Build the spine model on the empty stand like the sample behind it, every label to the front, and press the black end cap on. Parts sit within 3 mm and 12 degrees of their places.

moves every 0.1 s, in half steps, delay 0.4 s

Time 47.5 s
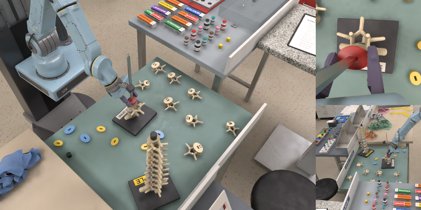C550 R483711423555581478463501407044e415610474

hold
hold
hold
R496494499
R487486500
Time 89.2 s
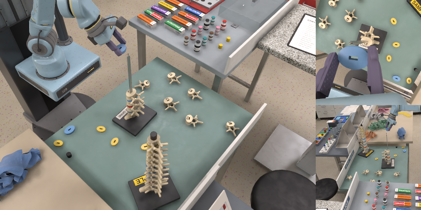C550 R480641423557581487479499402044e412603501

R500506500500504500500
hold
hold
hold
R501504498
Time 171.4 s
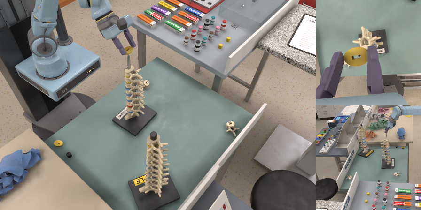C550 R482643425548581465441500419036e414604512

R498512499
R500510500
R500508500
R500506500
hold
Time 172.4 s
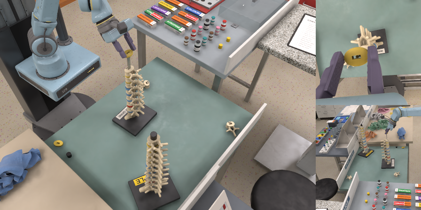C550 R482647425548581465440500420036e415605513

R500554500
R500550500
R500534500
R500520500500500500513
R500510500
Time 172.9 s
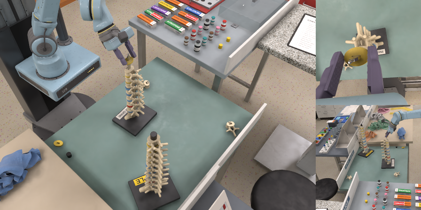C550 R482658425548581465440500420036e416605512

hold
hold
hold
hold
R494494501
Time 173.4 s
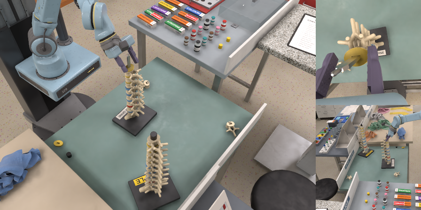C550 R482663425548581465440500420050e417606512

R489486501
R484476507
R483472512502498501500
R486476514500490503500
R491486514501478506500
R495494519501466508500
R495500525502456510500
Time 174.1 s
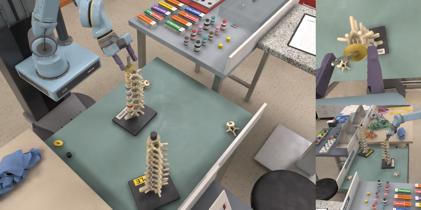C550 R479659426548581465440500420050e413604513

R497504529505452509500
R498508530505452509500
R499510533505450509500
R499510533506450508500
R496512533506450508500
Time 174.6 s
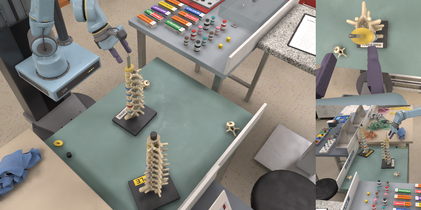C550 R477657431550584480466498406050e405601507

R494514532504450508500
R494516532504450508500
R494516532504450508500
R492516535502450507500
R489514535503450505500
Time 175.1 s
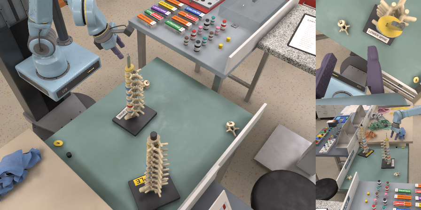C550 R476660440546589507512501401050e405601501

R489514535503450505500
R489516535503448505500
R486516535505450507500
R483516536506450505500
R483516536506450505500
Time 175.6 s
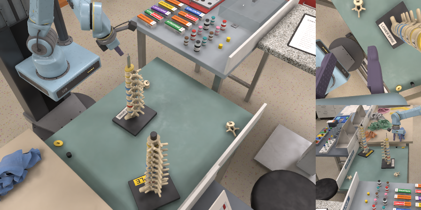C550 R474664449532591528556505418050e409602498

R483518536506450505497
R486520535508448506500
R486520535508450506500
R487522534508450506500
R489526532508450506500
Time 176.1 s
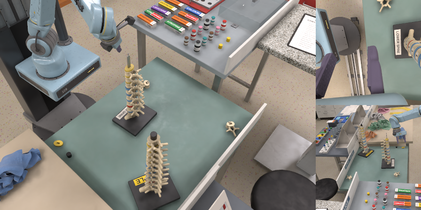C550 R470668459510590542588512453050e412604496

R493528530509450508500e533514504
R497530529508452509500
R503536528508450509500
R507540526509450508500
R515544523509450508500
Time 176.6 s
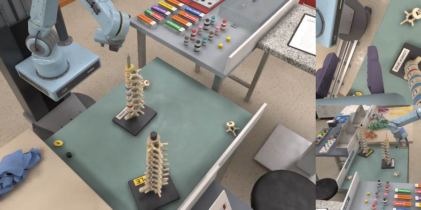C550 R466675469484587547598519500047e418606496

R522548521509452508500
R529554519510452506500
R538558516512452505500
R545564514512452505500
R551568514513452506500
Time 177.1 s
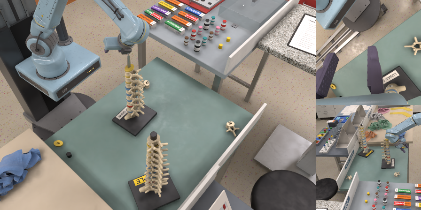C550 R469685476456581539585524546047e430613496

R555570512515452504500
R560576509517452504500
R561576504517454504500
R564580504519454505500
R559576505518458507500
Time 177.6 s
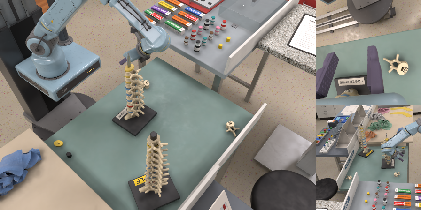C550 R481703480437574523554520582047e449628495

R548566501516462506500
R534548500513470506500
R520536498509476505500
R507522498505484504500
R498510499502492501500
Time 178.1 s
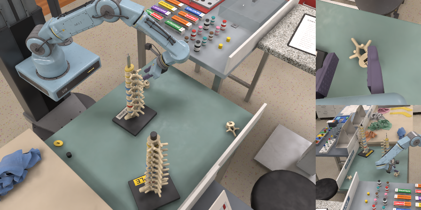C550 R497723481427568506514506599047e466652494

R498502499500496500500
R500500500
hold
hold
R493504499
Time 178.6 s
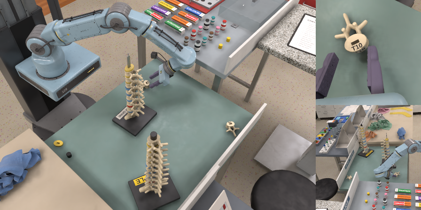C550 R500730481424565497497500600047e469658495

R486512498
R480518499
R477520499
R480514499
R487510500500500500460
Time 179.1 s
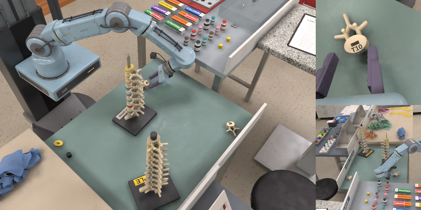C550 R499732481424565497496501600047e469657495

R494506501500500500460
R500502500500500500460
R500500500500500500464
hold
hold
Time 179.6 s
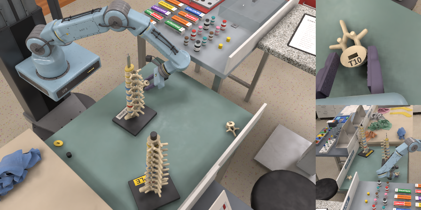C550 R495735481424565497496501600036e468656494

R500498500
R501486498500494500500
R501470496501488498500
R501446493501476496500
R500426487501464496500
R500412484501456496500
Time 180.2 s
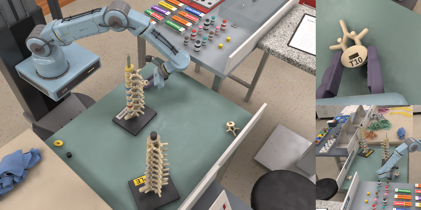C550 R495735480424565497496500600035e468655494

R501408480501450496500
R499404479503448497500
R498406477501450498500
R498408475501450498500
R496406473501448498500
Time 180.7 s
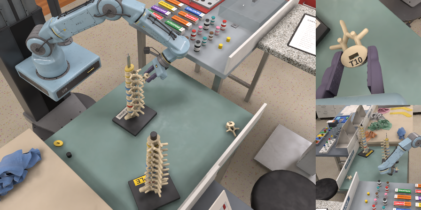C550 R495717477431568475466500594035e459639500

R495410472501450498500
R493412471501450498500
R490414468500450500500
R486416467500450500500
R484416463500450500500
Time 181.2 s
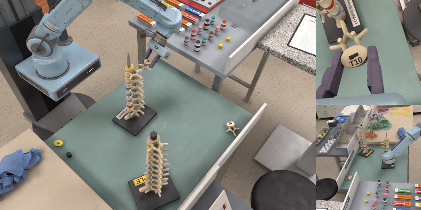C550 R494691470452570447426500567035e442621503

R481418461498450499500
R482424459497450500500
R478426458497450500500
R479434454498450499500
R477438450498448499500
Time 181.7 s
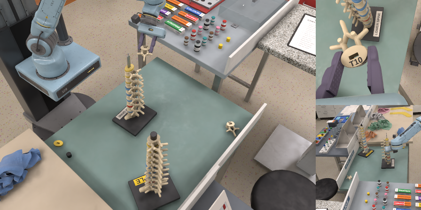C550 R490667461483570431403500525035e419606502

R480450449497450497500
R478456445497450497500
R478468442497452497500
R479480444497456497500
R484488453495468496500
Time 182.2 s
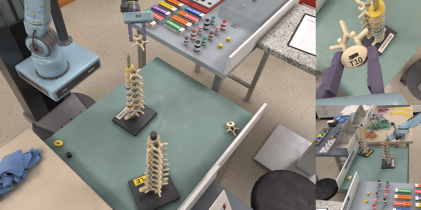C550 R484649449518568429403500476035e395599501

R488492464495478496500
R492496478497486497500
R496500489498492499500
hold
R498500499
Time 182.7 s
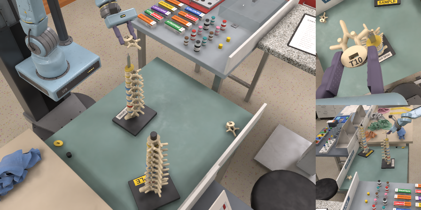C550 R479642435545564438418501442035e384597502

hold
R500500500
R501500498
R503502490
R505502481500502500500
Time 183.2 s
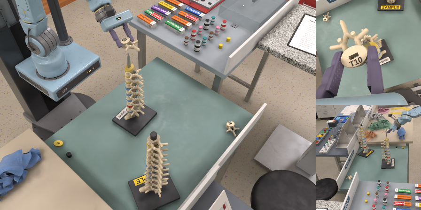C550 R478642432548563439421501438035e383597502

R509504474
R510504472499502502500
R508506478
R503510490500502500500
R500512497
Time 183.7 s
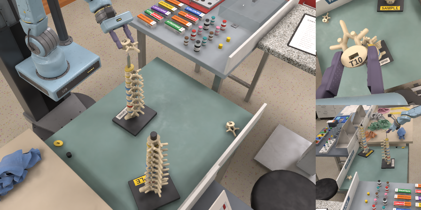C550 R479642430548563439421501439035e386597501

R500512500
R500510500
R500508500
hold
hold
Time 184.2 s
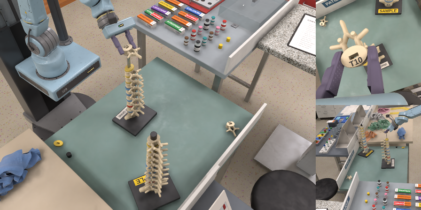C550 R480645426547563438420500440035e388598499

hold
R500510500
R500522500
R500538500
R500546500
